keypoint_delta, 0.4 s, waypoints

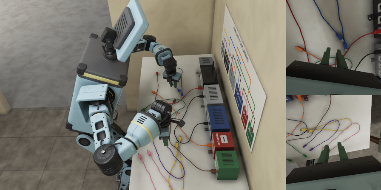R 15 1020 842, 5 100 -2, -6 -1 -100, 28. L 100 1175 1452, 11 98 16, 86 -1 -51, 21. Base. Camera 2042, -6 65 76, 100 9 0

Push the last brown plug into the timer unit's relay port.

R499502497502499501502500501 L500499497496501503504500499 B500455500
